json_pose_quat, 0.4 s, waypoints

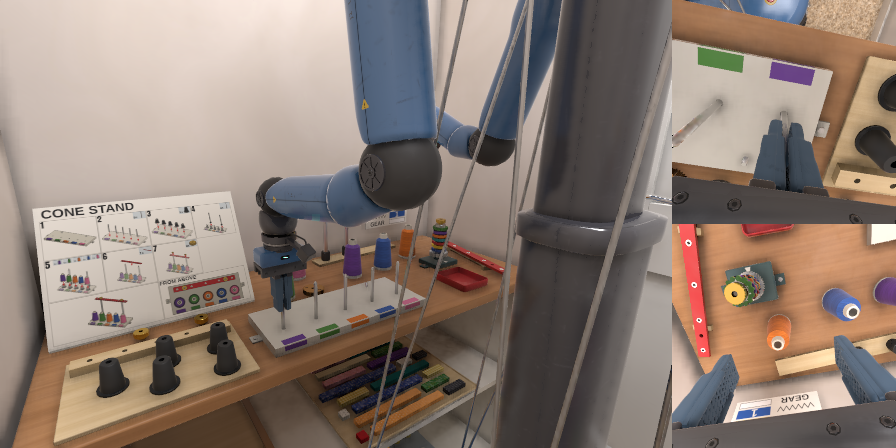R 502 -307 257, 0 0 -100, 0 100 0, 94. L 311 239 79, 0 0 -100, -1 100 0, 7. Base. Camera -324 498 424, 82 -51 -25, -52 -85 0
{"right": {"position": [0.502, -0.307, 0.257], "rotation": [0.000, 0.000, 1.000, 0.000], "gripper": 0.094}, "left": {"position": [0.311, 0.239, 0.079], "rotation": [0.002, 0.004, -1.000, 0.001], "gripper": 0.007}, "base": [0.000, 0.000, 0.000]}

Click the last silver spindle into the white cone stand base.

{"left": {"position": [0.311, 0.239, 0.073], "rotation": [0.001, 0.004, -1.000, 0.000], "gripper": 0.000}}
